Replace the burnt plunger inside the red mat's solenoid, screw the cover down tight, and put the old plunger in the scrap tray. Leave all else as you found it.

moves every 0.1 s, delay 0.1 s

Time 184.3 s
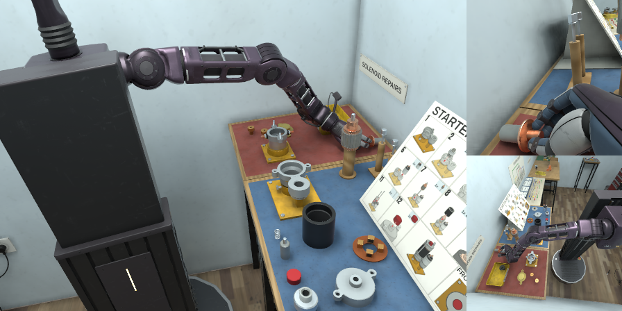C534 R590655486577562517522499402007t513528605i520548605m505547606r492533555l482533549e514581475

Ri500497499r500500498l500500498
Rm500495498r500501498
R500496500l500501499
R501492500r499501498l500501499
R504488501t499507498
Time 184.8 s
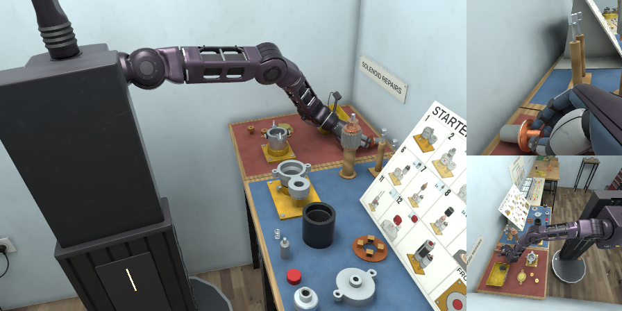C534 R590655486577562517522500402007t513528605i520548605m505546606r492534551l482534546e514580475

R506487502l500500499
R507486502
R507489501r500501499
R504492501t500508498m500495497
Ri499497499r500501499l500500499
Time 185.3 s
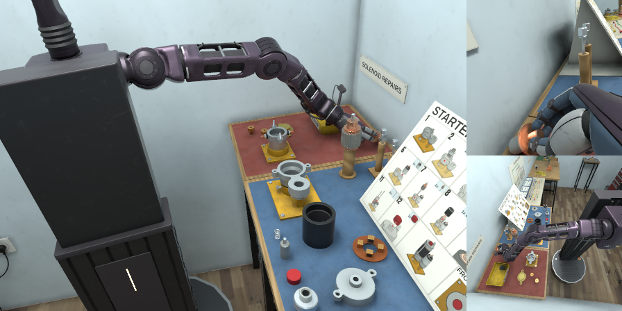C534 R594649486577562517522499402006t513528604i520548605m505546606r491535550l482534545e514577476

R499498500501500500500
Rm500494497r500500499
hold
hold
R498497500499500503500t501512496i499496498m499492496
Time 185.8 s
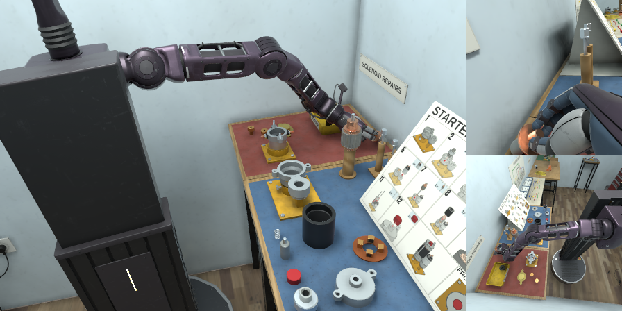C534 R594649486576562517522500402006t513528605i520547605m505546605r491535549l482534544e514577476

R496494500498500507500t501515495i499494498m499491496r500501499l500501499
R493492500496500514500
R489491499495500519500t501515495m500491495r500501499
R485490500495500524500r500500499
R480490501494500527500
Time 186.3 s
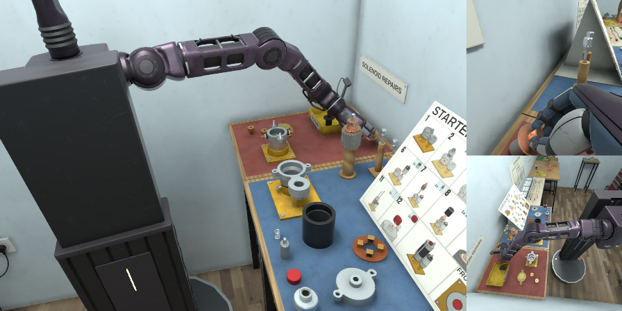C534 R591647486562577513522500402005t513529604i520547605m505546605r491536548l481535543e514571479

R475492502494500528500
R470493502494500529500
R466485503494500527500
R462475504495500524500
R459466504496500518500
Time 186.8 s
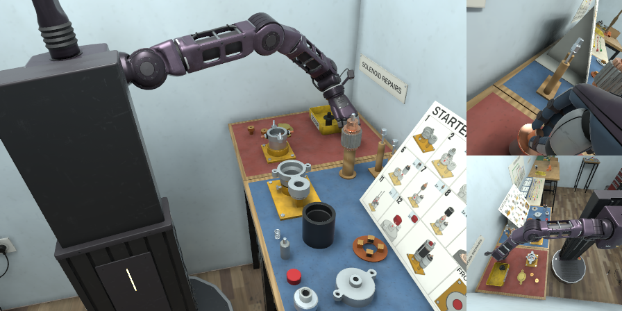C534 R577643487521598505522500402005t513529604i520547605m505546605r492536547l481535543e513562481

R455462503496500515500
R450461502497502511500
R447463502498504508500
R444470501499506504500
R442477501499508502500
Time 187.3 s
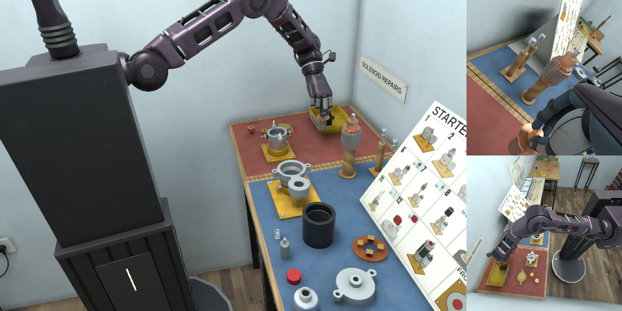C534 R553625489501600501519501402005t513529604i520547605m505546605r492536547l481535543e506539483

R442486500499509501500
R445492500499510501500
R451500499500509501500
R458505499500507500500
R468508498500505500500
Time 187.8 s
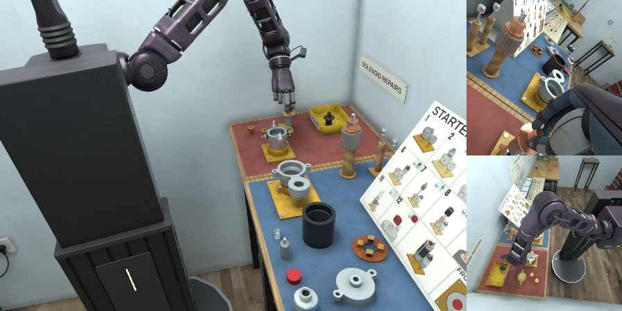C534 R528621489500600501504501400005t513529604i520547605m505546605r492536547l481535543e496524484

R478508499
R488505499
hold
hold
hold
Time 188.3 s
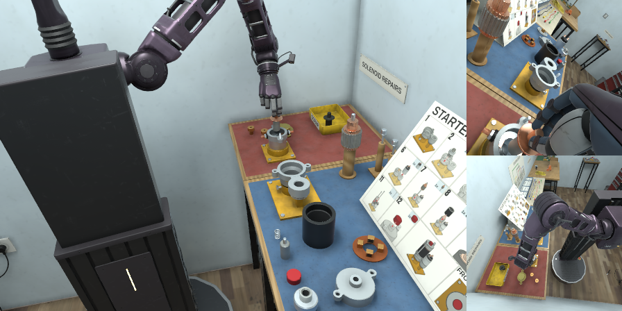C534 R520624489500600500501500400005t513529604i520547605m505546605r492536547l481535543e495524485

R499506498
R499513496
R499518497
R499519499t499514495m499490495
R499519501
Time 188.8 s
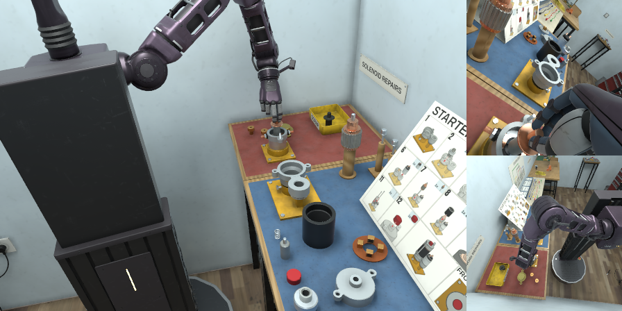C534 R520629488500600500501500400005t513529604i520547605m505546605r492536547l481535543e497527486

R499518501
R498516502500501500500
R499512501
R499507501500500500500
hold
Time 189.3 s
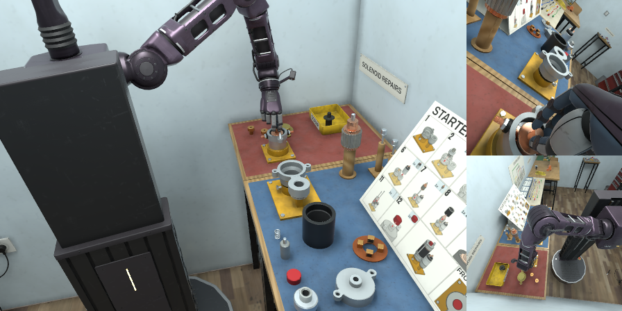C534 R520637488500600500500500400003t513530604i520547605m503543604r492536547l481535543e500534489

Ri498493497
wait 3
Rt499510497i499494498m501495497
Rt500504499i500498499m500498499
Rt500499500i500501500m500501500
Rt500497500i500503500m499503500
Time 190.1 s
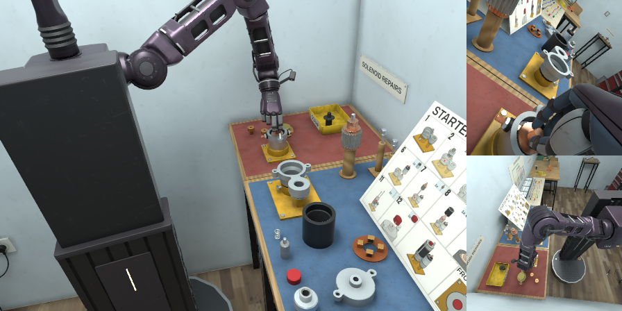C534 R520638488500600500501500400004t513529605i521548605m504543604r492536547l481535543e500534489

Rt500495500i500505500m499505500
Rt500483499i500517500m499522500r500500501l501499503
Rt500480500i499522500m501528500r500498505l500499503
Ri499517500m502521500r500499504l500500503
Rm502509500l500500503
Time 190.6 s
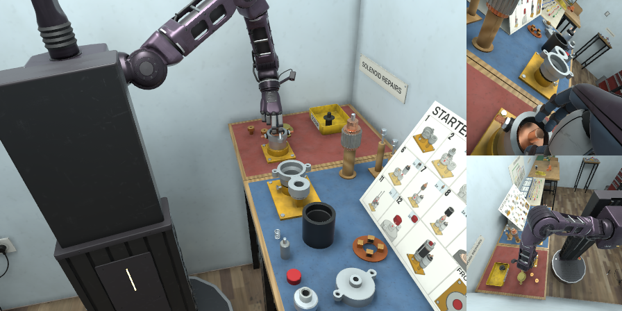C534 R520638488500600500501500400037t513514604i521564605m503563605r492535549l482534545e500534489

Ri500505500r500499503l500500501
Rt499497500i500505500l500500501
Rt498497500i500506500r500499503l500500501
Ri500507500r500500502l501499502
Rt497496499m501500500l501499502
R498498499500496500500i500507499
